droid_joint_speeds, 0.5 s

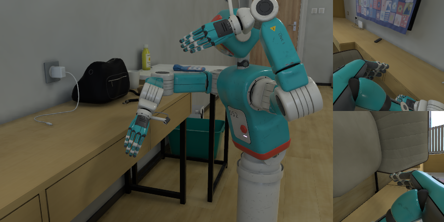R joints 109 15 -91 80 71 -52 -2, 487 45 696, 36 -15 -92, 39 92 1, 63, tips 10 -13 79, 13 72 81, 3 76 80, -8 76 77, -19 74 64. L joints 118 59 -32 105 88 -91 96, 373 166 988, 36 -81 -46, -91 -42 3, 63, tips 10 8 81, 14 -69 82, 3 -70 83, -8 -70 80, -19 -69 68. Torso joints 69. Camera 742 831 1020, -40 -88 -26, -91 41 -1

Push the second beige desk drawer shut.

done
